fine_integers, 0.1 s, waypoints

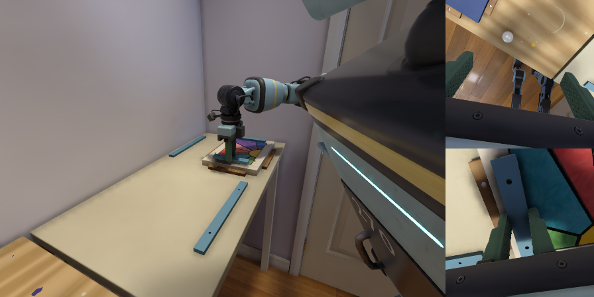R 339 -453 46, 0 1 -100, -34 -94 -1, 23. L 523 207 272, 0 0 -100, 0 -100 0, 110. Base. Camera 306 192 336, 9 -92 -37, -100 -9 -1
33933,-45278,4551,-30886,5369,53,2293,52298,20737,27196,31404,24,15,11000,0,0,0

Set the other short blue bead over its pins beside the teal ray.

33942,-45276,4170,-30858,5547,32,1690,52304,20690,27196,31404,22,15,11000,-16,20,-2
